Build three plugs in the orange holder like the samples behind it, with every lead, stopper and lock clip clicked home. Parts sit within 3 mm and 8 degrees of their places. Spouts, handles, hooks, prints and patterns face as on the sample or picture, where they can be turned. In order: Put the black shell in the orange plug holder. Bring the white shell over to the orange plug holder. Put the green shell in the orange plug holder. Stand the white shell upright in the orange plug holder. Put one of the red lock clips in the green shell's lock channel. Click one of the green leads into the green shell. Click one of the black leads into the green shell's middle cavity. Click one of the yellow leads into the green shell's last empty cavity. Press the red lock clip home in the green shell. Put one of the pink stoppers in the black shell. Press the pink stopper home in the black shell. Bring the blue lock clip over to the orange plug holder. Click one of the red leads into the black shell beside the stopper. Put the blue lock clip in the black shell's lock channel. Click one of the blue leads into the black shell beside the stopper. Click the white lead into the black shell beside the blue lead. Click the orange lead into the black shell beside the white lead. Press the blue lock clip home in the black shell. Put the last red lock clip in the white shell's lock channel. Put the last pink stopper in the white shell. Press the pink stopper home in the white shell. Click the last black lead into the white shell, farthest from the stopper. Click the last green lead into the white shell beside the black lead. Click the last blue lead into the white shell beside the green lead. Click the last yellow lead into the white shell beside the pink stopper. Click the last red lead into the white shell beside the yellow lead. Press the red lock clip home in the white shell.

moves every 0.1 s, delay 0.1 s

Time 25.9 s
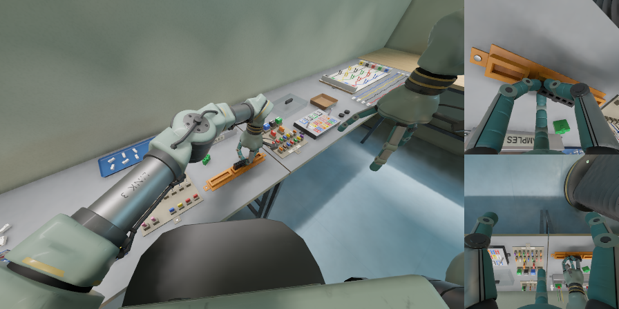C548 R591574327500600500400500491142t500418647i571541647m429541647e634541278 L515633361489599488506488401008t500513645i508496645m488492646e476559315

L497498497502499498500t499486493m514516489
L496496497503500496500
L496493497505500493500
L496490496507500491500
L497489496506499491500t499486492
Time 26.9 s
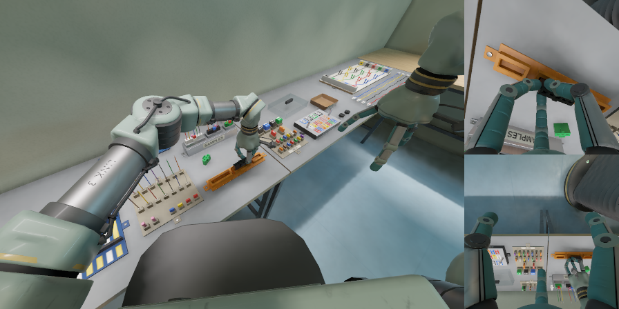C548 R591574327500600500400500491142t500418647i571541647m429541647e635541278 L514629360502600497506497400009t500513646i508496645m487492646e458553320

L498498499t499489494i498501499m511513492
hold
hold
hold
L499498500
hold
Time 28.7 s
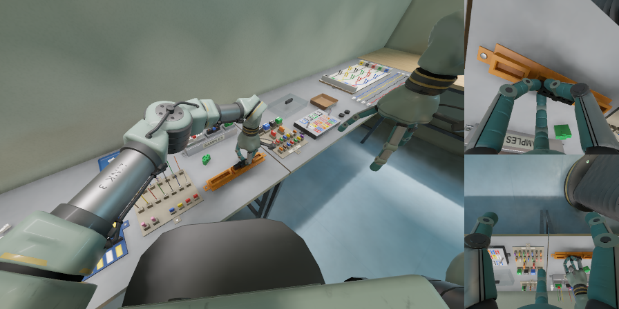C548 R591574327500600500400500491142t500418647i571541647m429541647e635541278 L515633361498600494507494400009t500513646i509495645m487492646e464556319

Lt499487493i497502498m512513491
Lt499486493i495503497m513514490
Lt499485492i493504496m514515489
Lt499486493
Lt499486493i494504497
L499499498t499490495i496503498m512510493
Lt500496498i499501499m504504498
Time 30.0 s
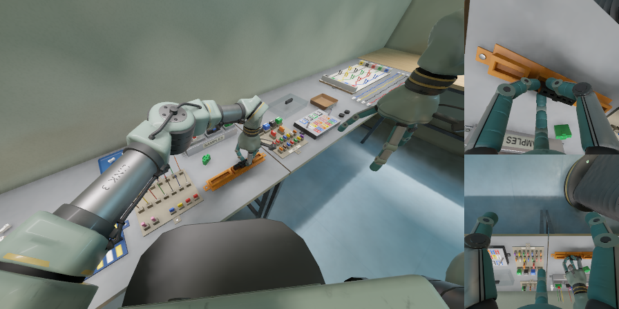C548 R591574327500600500400500491142t500418647i571541647m429541647e634541278 L515633361497600493507494400015t500517646i511494645m486491645e465556319

Li510494502m491496502
Lt500501501i504497501m493496502
L498498499m494497502
L498493499m500500501
L499484499m504502499
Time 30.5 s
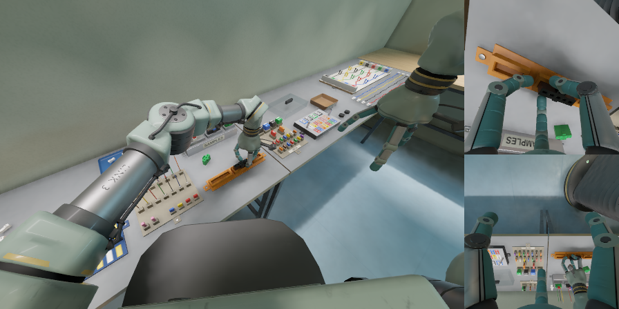C548 R591574327500600500400500491142t500418647i571541647m429541647e634541278 L515633361497600493507494400033t500523647i520488646m476486647e465556319

L499470498
L499457498501500499500
L499447498502500499500
L498443498503500499500
L499442497503500498500
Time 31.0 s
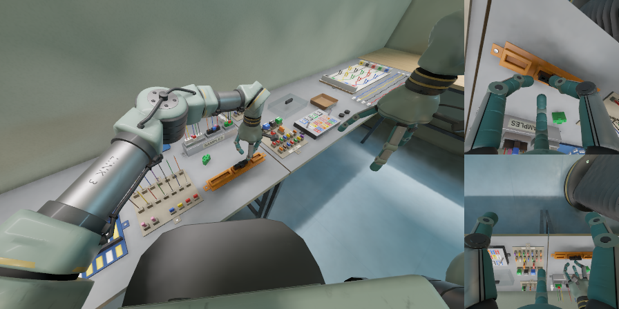C548 R591574327500600500400500491142t500418647i571541647m429541647e634541278 L514619361497600495507495400030t500523647i520488646m479488646e462547319

L498443498503500498500
L499449498503500499500
L499457498502500499500e501479495
L499469498e502488496
L498480499501500499500
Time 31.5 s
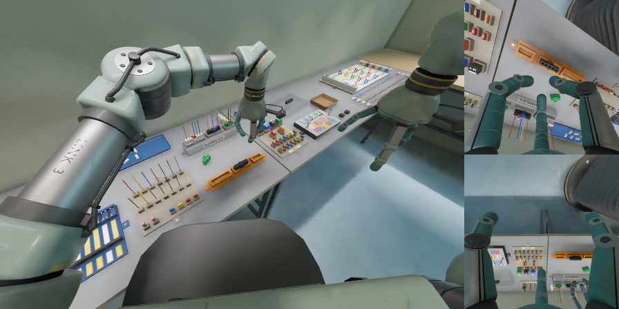C548 R591574327500600500400500491142t500418647i571541647m429541647e635541278 L515594361500600500506500400030t500523647i520488646m480488646e459530317

L499489499
hold
L499498498
hold
hold
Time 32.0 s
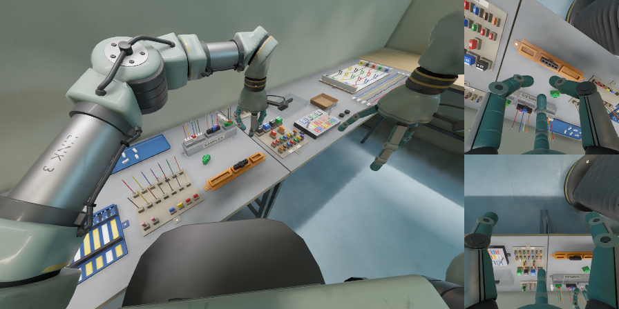C548 R591574327500600500400500491142t500418647i571541647m429541647e635541278 L515590361500600500506500400030t500523647i520488646m480488646e459528317

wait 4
L499499498
hold
hold
B501498503
B502492511
B505482524
B508473536
B512464547
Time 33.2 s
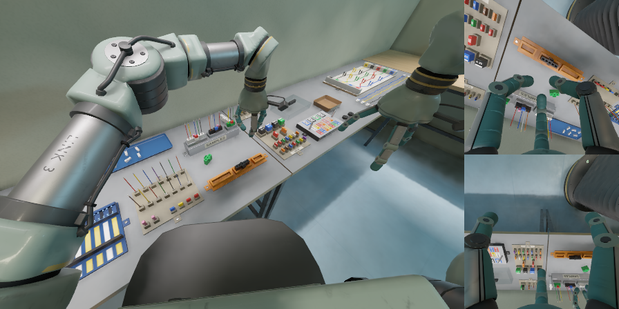C548 R592574327500600500400500491142t500418647i571541647m429541647e636541279 L515590361501600500506500400030t500523647i520488646m480488646e461528318

B515457557
L500500500 B517452566
B518448572
B520445575
B521443577
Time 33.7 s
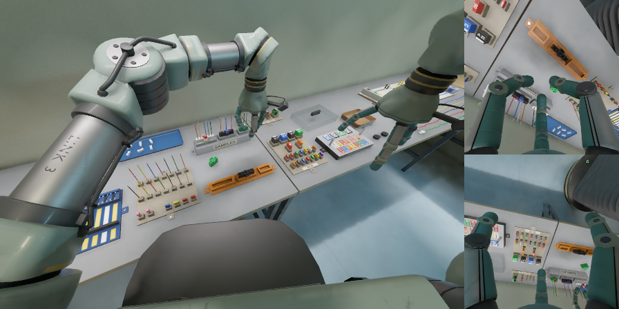C548 R592574327500600500400500491142t500418647i571541647m429541647e634541279 L515590361500600500506500400030t500523647i520488646m480488646e459529317

B520444577
B519445575
B518448571
B517453564
B514460556
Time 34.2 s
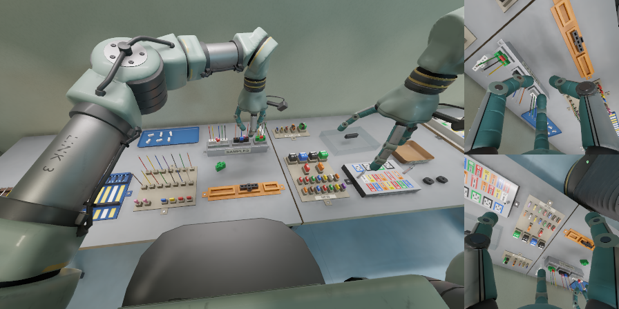C548 R591574327500600500400500491142t500418647i571541647m429541647e634541279 L514590361500600500506500400030t500523647i520488646m480488646e458528317

B511467546
B508475535
B505483522
B502493509
hold
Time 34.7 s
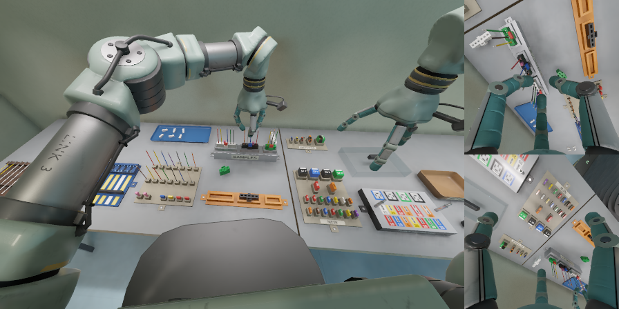C548 R591574327500600500400500491142t500418647i571541647m429541647e634541278 L514590361500600500506500400030t500523647i520488646m480488646e457528316

hold
hold
hold
hold
hold
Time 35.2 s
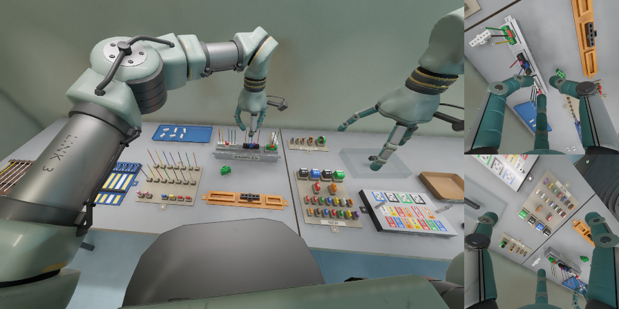C548 R592574327500600500400500491142t500418647i571541647m429541647e635541279 L515590361500600500506500400030t500523647i520488646m480488646e459528317

hold
hold
hold
hold
hold
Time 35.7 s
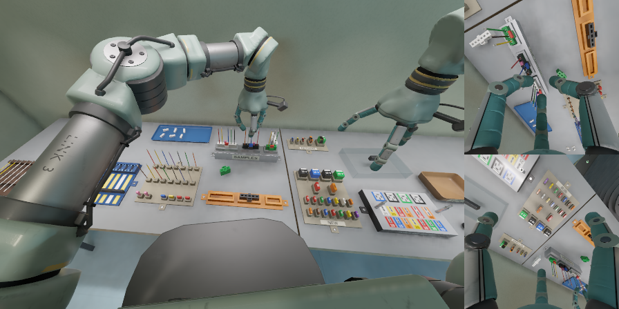C548 R591574327500600500400500491142t500418647i571541647m429541647e635541278 L515590361500600500506500400030t500523647i520488646m480488646e459528317

Lt500501500
Lt500508502i506497502m494497502
Lt500526505i522488505m479488505
Lt500543504i539478504m461478504
Lt500550498i544475499m456475499
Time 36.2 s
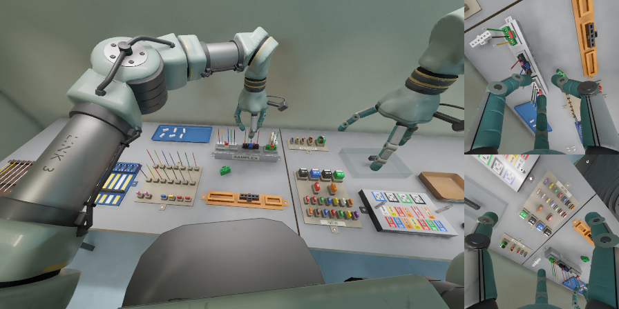C548 R591574327500600500400500491142t500418647i571541647m429541647e634541278 L515590361500600500506500400045t500531649i526485649m474485649e459528317

Li533481495m467481495
Lt500519495
hold
hold
hold
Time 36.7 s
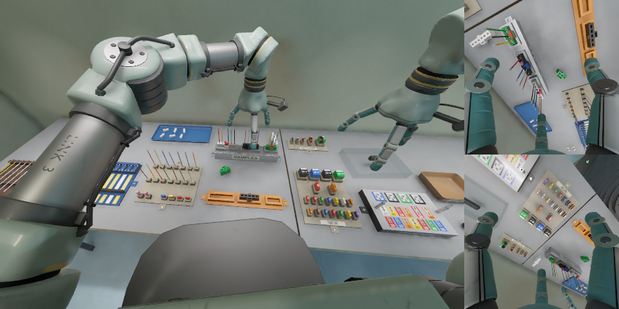C548 R591574327500600500400500491142t500418647i571541647m429541647e635541278 L515590361500600500506500400142t500581647i570460647m430460647e459528317

R495501506t500503500i497498500m503498500 L491499498500497500500t500496500i497501500m503501500
R492503514t500512500i490494500m510494500 L482499497500494500500t500487500i490505500m510506500
R486506525500501500500i490494500m510494500 L466498497500489500500i490505500m510506500
R482508533501501500500t500510500i491495500m509495500 L453498496500484500500t500490499i491505499m509505499
R480510538t500507499i491495499m509495499 L443498495500480500500t500494499i491505499m509505499
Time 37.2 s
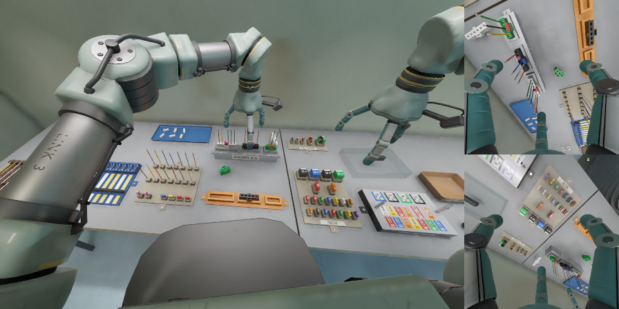C548 R589576332500600500400500491128t500428647i562536647m438536647e632541283 L509590361500600500513500401128t500571647i563464647m438464647e452528317

R480510539501501500500t500506500i491495500m509495500 L439499494500479500500t500495500i491506500m510506500
R480511539501502500500t500505500i491495500m509495500 L438499493500478500500t500495500i490506500m511506500
R480511539t500506500i490494500m510494500 L439499493500478500500t500494500i490506500m511506500
R480511538502501500500t500507500i490494500m510494500 L439499494500478500500t500493500i490506500m511506500
R481510539502501499500t500508500i490494500m510494500 L438499494499479500500t500492500i490506500m511506500
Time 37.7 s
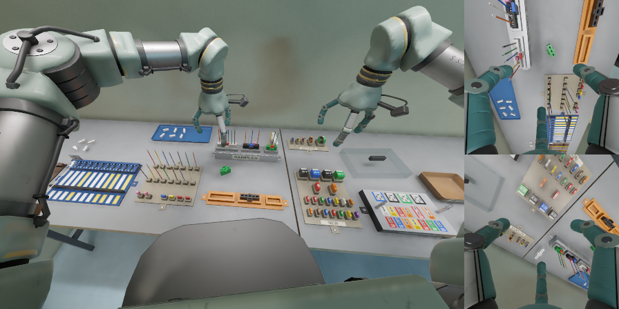C548 R581581350499600500400499493103t500437647i550529647m450529647e623542297 L483590358500600501545501411101t500562647i549472647m452472646e426525315

R481510539t500508500i490494500m510494500 L438499494499479500500t500492500i490506497m510506495
R480510539501502500500t500508500i490494500m510494500 L438498494500478500500t500491500i490506493m510506491
R480510538t500508500i490494500m511494500 L439498494500478500500t500491500i490506490m511507487
R480510538502501500500t500508500i489494500m511494500 L440498494500479500500t500491500i490506489m506504493
R481511538502501500500t500511500i489494500m511494500 L445499495499481500500t500488493i496502494m504502494
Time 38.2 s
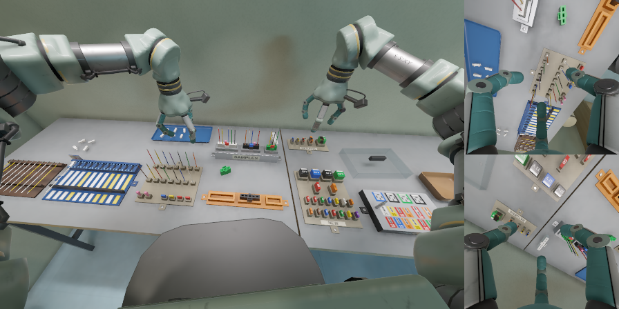C548 R572586368500600501400500495072t500449647i535520647m465520647e610544310 L455590356500600501572500431067t500550647i534481641m468482638e404525306

R480512538t500512500i495497500m505497500 L452499496500483501500t500488490i496502496m503501498
R480515536501501500500t500512500i495497500m505497500 L466499497500488501500t500488487i498501498m502501498
R480519533501501499500t500512500 L478499497500492501500t500492495i497502497m502501498
R482523528t500504499i493496498m507496498 L489499497t500496502i493504496m507504497
R483525523501501500500t500518493i476486488m524486488 Lt500502503i499500500m500501500
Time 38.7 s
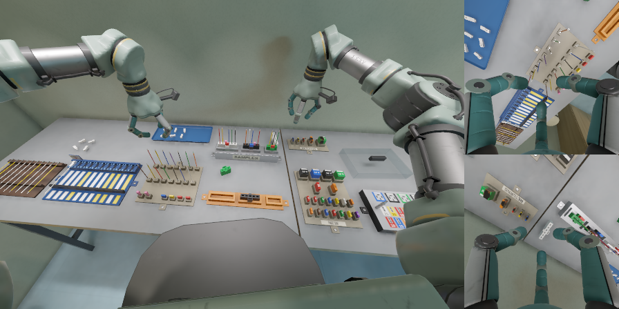C548 R563593386500600502400500497045t500466647i525515647m475514647e594546321 L436590355500600500587500450046t500532635i527485633m473484633e392526299

R485528517t500503499i496498499m504498499 Lt500499496i501499501m499500501
R485529513t500515495i485491492m515491492 Lt500498496i499501500m501501500
R486531508t500495504i513508506m487508506 Lt500499496i502499501m498499501
R487532506t500496503 Lt500499498
R488532504 Lt500500499
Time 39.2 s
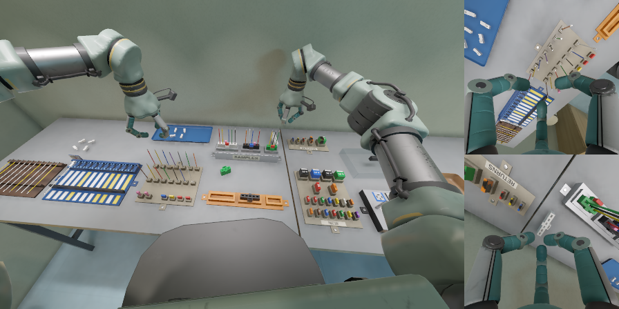C548 R556607395500600503400500498014t500480643i511506641m490506641e581553327 L434590354499600500587500451041t500531634i524486632m476486632e391526298

R489532503501500500500 Lm499499500
R491526501i502501500
R493519500
R496509499
hold
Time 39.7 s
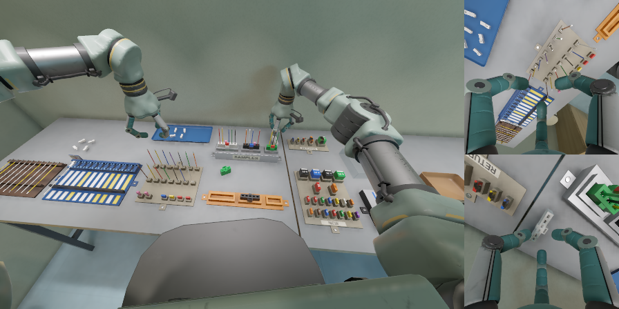C548 R551621397500600503400500498039t500473647i523514647m477514647e576561328 L434590354499600500587500451045t500531633i526485633m474485633e391526298

R500499498
hold
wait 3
L502499500
R500498497
hold
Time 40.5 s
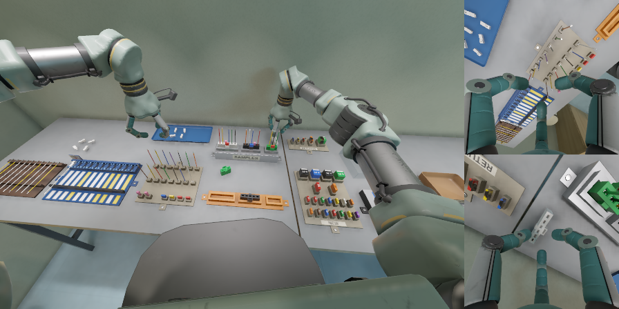C548 R551622397500600503400500498039t500473647i523514646m477514647e575562328 L435590355499600500587500451045t500531633i526485633m474485633e391526298

hold
hold
R501507498
R501516499
R501524499
R501525499
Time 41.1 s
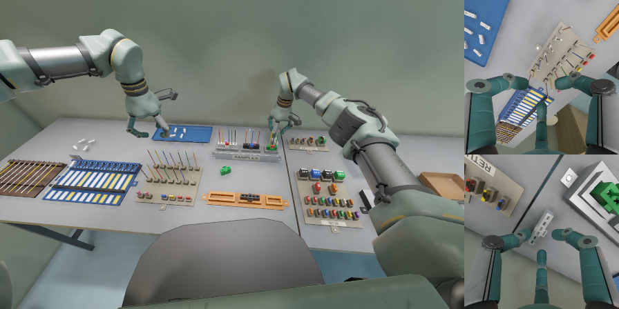C548 R551624397500600503400500498039t500473647i523514646m477514647e575563328 L435590355500600500587500451045t500531633i526485633m474485633e392526299

R500521498
R500514498
L500498498
R500501498
hold
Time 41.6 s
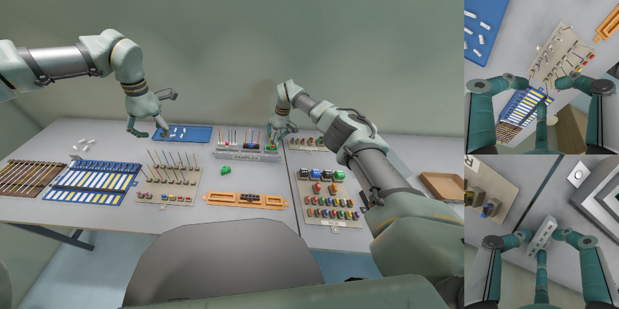C548 R551633397500600503400500498039t500473647i523514646m477514647e573568327 L435590355499600500587500451045t500531633i526485633m474485633e392526299

Rt500505500i497498500m504497500
Ri496498500m505497500
Rt500506500i496498500
Rt500506500i496498500m505497500
Rt500505500i496497500m505497500
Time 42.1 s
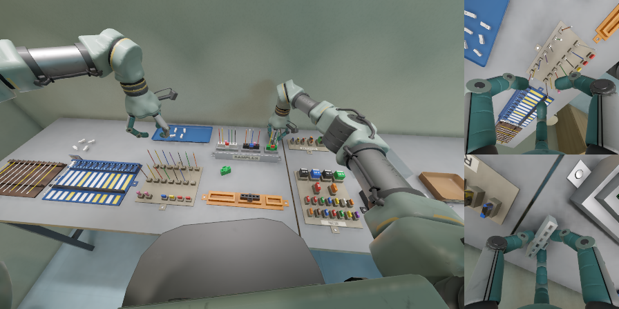C548 R551633397500600503400500498029t500478647i520512646m481511647e573568327 L435590355499600500587500451045t500531633i526485633m474485633e392526299

Rt500501500i496497500m505497500
Ri496497500m500499499
Ri495497500
Ri495497500
Rt500506498i496497498m507496498
